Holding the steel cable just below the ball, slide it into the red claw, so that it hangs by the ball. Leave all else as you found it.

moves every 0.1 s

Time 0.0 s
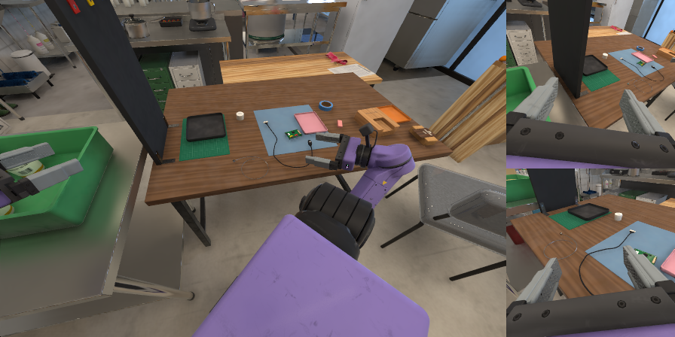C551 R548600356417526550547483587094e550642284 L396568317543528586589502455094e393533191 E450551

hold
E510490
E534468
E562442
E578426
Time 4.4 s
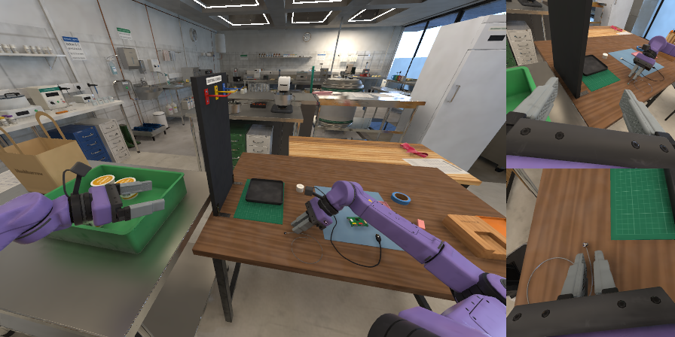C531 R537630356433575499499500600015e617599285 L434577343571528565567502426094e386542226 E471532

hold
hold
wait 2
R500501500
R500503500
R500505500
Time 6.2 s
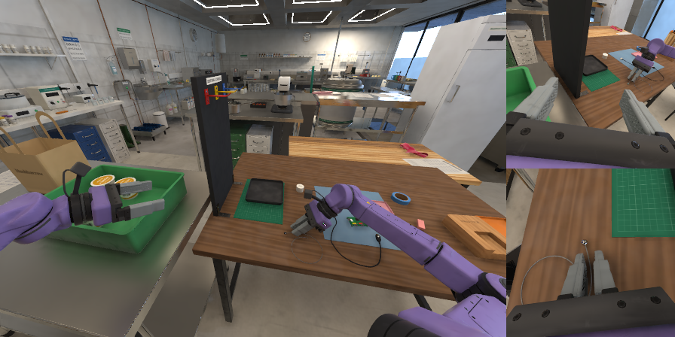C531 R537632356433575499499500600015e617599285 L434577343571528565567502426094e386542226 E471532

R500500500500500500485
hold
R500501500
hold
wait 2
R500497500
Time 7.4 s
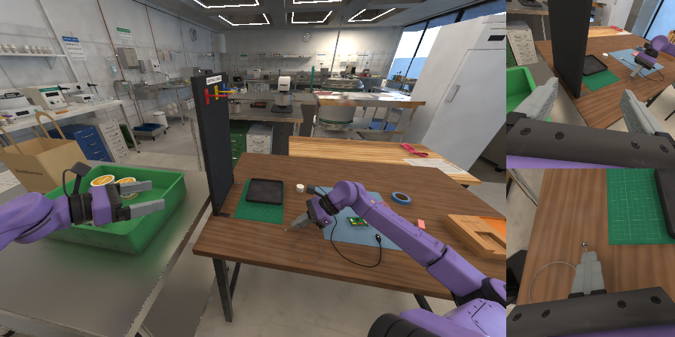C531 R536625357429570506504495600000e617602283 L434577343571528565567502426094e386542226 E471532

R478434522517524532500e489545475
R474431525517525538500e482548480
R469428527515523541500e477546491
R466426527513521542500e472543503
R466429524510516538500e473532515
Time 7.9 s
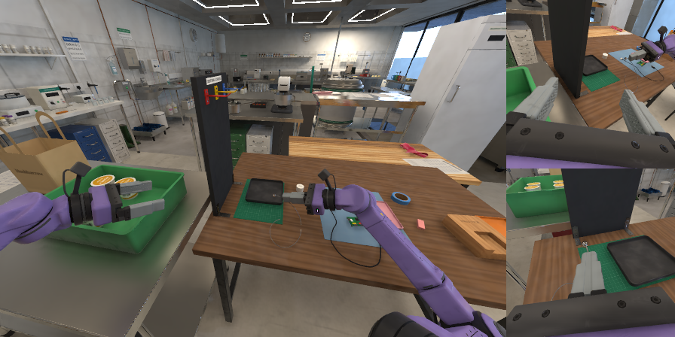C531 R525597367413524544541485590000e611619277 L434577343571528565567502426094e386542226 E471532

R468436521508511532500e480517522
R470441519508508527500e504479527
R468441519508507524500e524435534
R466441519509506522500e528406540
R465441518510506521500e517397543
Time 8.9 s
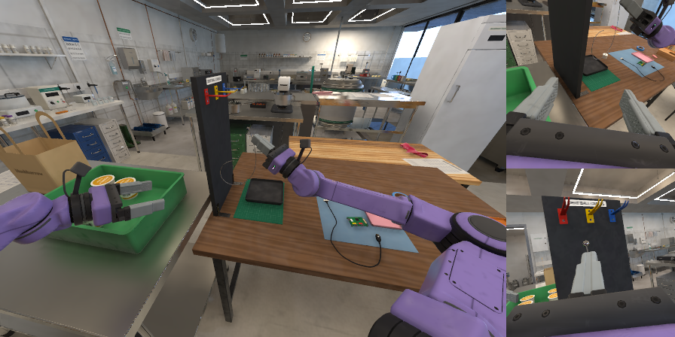C531 R499548381430454554561499579000e608574306 L434577343571528565567502426094e386542226 E471532

R477454503512502518500
R484464502510501514500
R489472501508501510500
R495483501505501506500
hold
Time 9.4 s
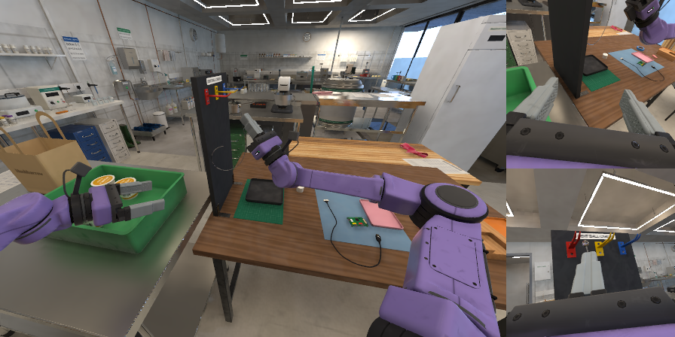C531 R493534382441434547563500578000e598564315 L434577343571528565567502426094e386542226 E471532

R499497500
hold
hold
hold
hold
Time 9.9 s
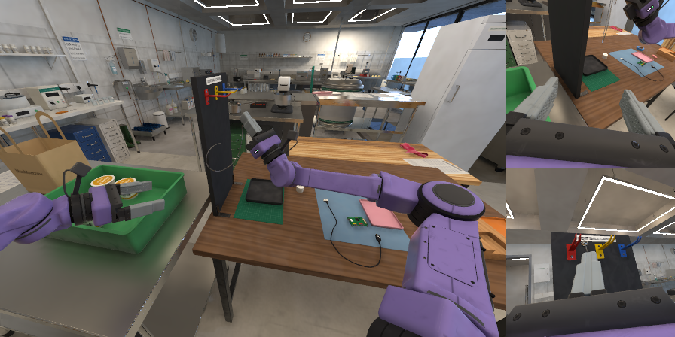C531 R492533383442434547563500578000e597564315 L434577343571528565567502426094e386542226 E471532

hold
hold
hold
hold
hold
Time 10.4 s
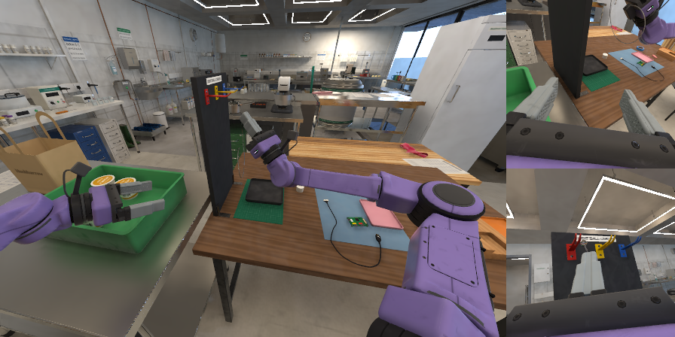C531 R492533382442434547563500578000e597564315 L434577343571528565567502426094e386542226 E471532

hold
hold
hold
hold
hold
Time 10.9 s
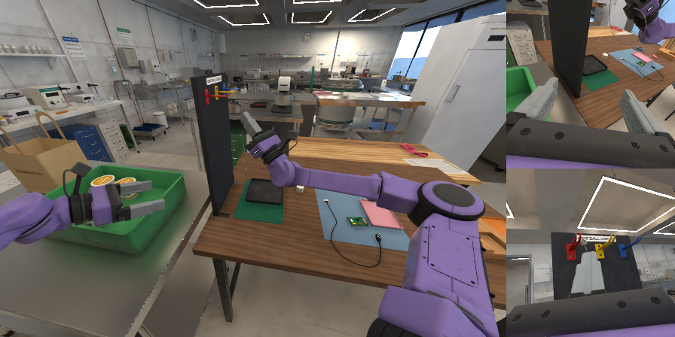C531 R492533382442434547563500578000e597564315 L434577343571528565567502426094e386542226 E471532

hold
hold
hold
hold
hold
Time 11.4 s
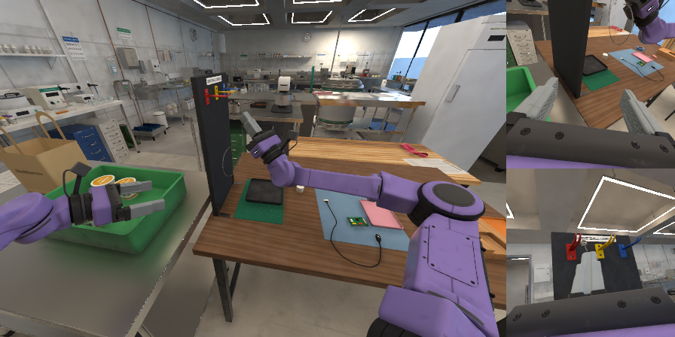C531 R492533382442434547563500578000e597564315 L434577343571528565567502426094e386542226 E471532

hold
hold
hold
hold
hold
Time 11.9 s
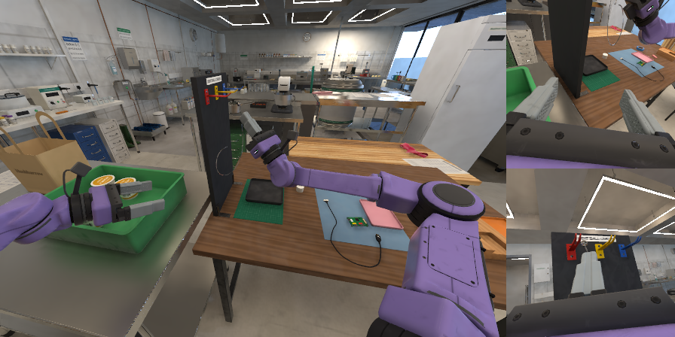C531 R492533382442434547563500578000e597564315 L434577343571528565567502426094e386542226 E471532

hold
hold
hold
hold
hold
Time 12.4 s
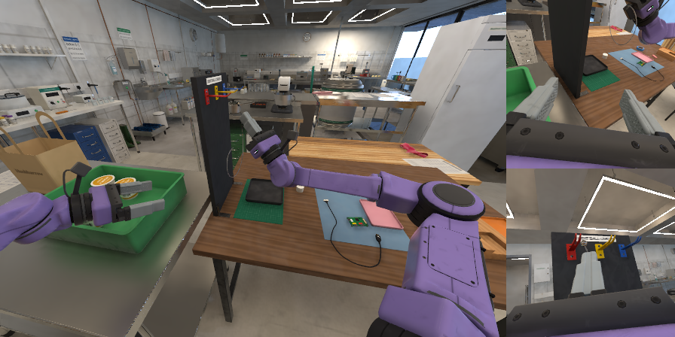C531 R492533382442434547563500578000e597564315 L434577343571528565567502426094e386542226 E471532

hold
hold
hold
hold
hold
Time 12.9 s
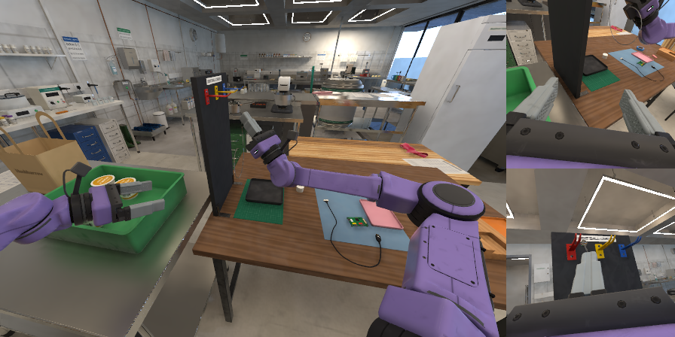C531 R492533382442434547563500578000e597564315 L434577343571528565567502426094e386542226 E471532

hold
R499493500
R498487500
R497480499
R496479499
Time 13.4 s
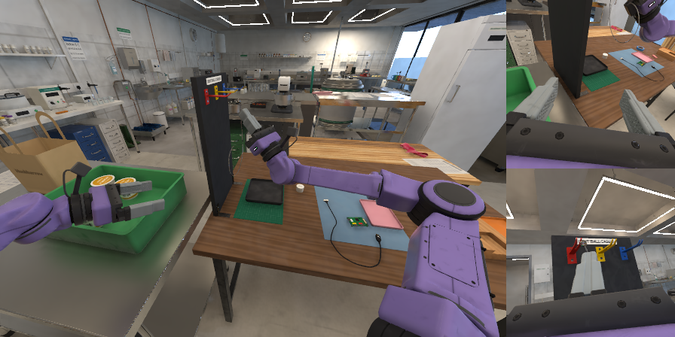C531 R492531383442434547563500578000e596563315 L434577343571528565567502426094e386542226 E471532

R495480500
R494483501
R493487501
R491492501
R489496501
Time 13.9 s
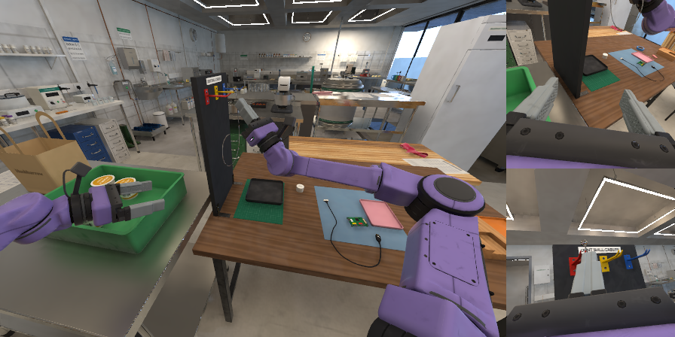C531 R489523383442434547563500578000e594560316 L434577343571528565567502426094e386542226 E471532

R488498502
R487500502
R487502502
R487504502
R487506503
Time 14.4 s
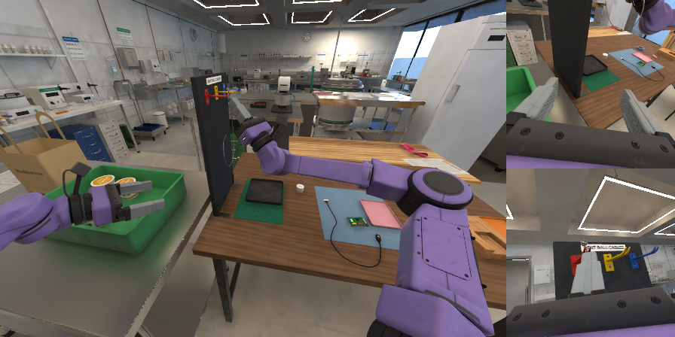C531 R484523384442434547563500578000e590558318 L434577343571528565567502426094e386542226 E471532

R487506503
R487506503
R490505503
R494503502
R497502501
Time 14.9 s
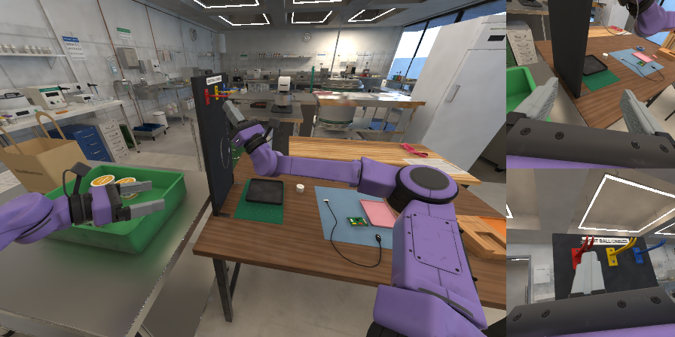C531 R479526385442434547563500578000e586557321 L434577343571528565567502426094e386542226 E471532

hold
hold
hold
hold
hold
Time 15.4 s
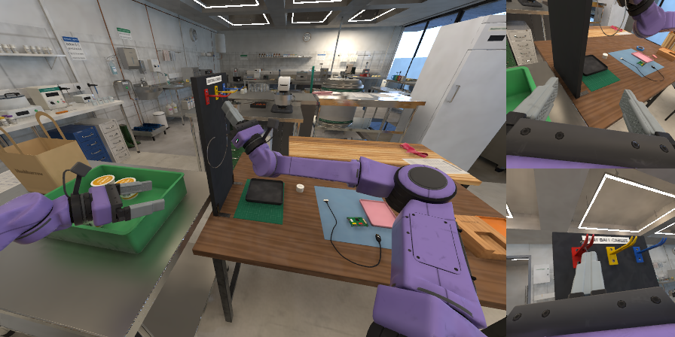C531 R479526385442434547563500578000e585557321 L434577343571528565567502426094e386542226 E471532

hold
hold
hold
hold
R500500500500500500524
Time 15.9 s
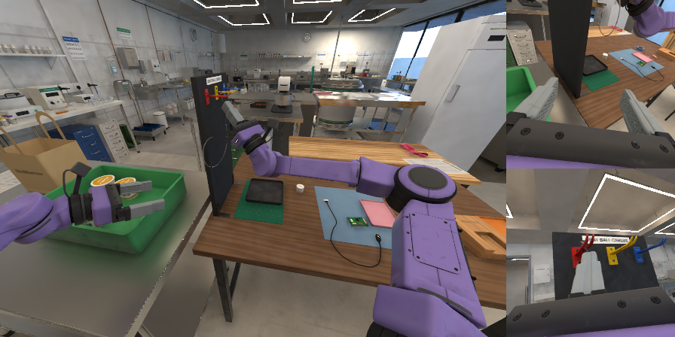C531 R479526385442434547563500578000e585557321 L434577343571528565567502426094e386542226 E471532

hold
hold
hold
hold
hold
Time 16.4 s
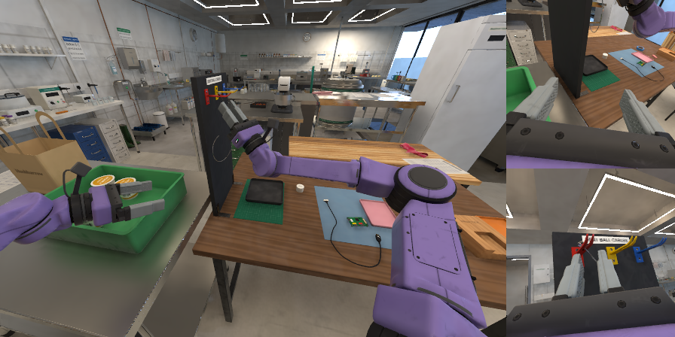C531 R479526385442434547563500578024e585557321 L434577343571528565567502426094e386542226 E471532

hold
hold
hold
hold
hold
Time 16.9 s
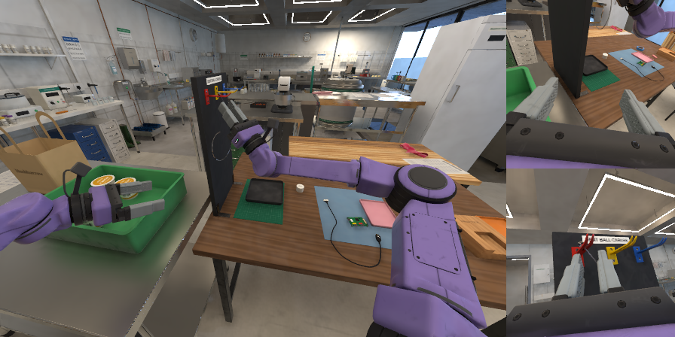C531 R479526385442434547563500578024e585557321 L434577343571528565567502426094e386542226 E471532

hold
hold
hold
hold
hold
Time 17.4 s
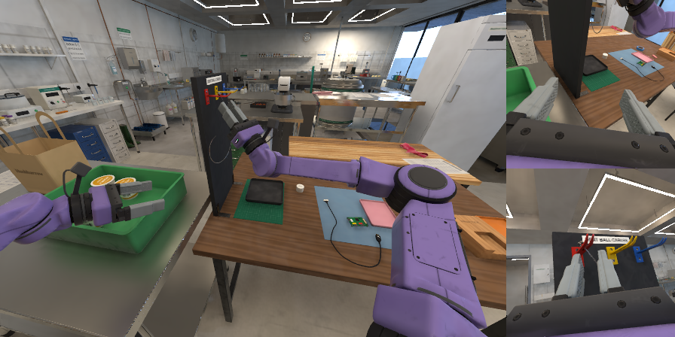C531 R479526385442434547563500578024e585557321 L434577343571528565567502426094e386542226 E471532

hold
hold
hold
hold
hold
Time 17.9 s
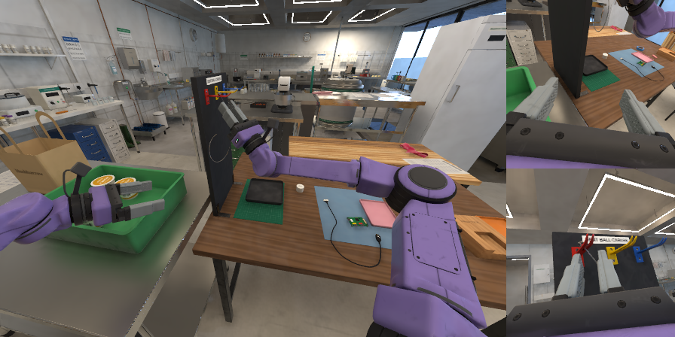C531 R479526385442434547563500578024e585557321 L434577343571528565567502426094e386542226 E471532

hold
hold
hold
hold
hold
R505500497
